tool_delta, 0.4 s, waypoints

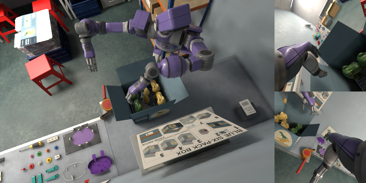R -359 895 549, -6 99 -16, 23 -14 -96, 96, tips 15 -36 106, 21 130 107, 4 130 109, -13 131 104. L -78 913 289, 0 90 -43, 94 15 31, 62, tips 15 -8 124, 21 -86 125, 4 -85 126, -13 -86 122. Base. Camera 2097, -7 94 34, 100 8 0

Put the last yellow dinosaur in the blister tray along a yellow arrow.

R500501500t500500500i500501500m500500500r500500499 L507512484503498510501t500500500i500500500m500500500 B500500500
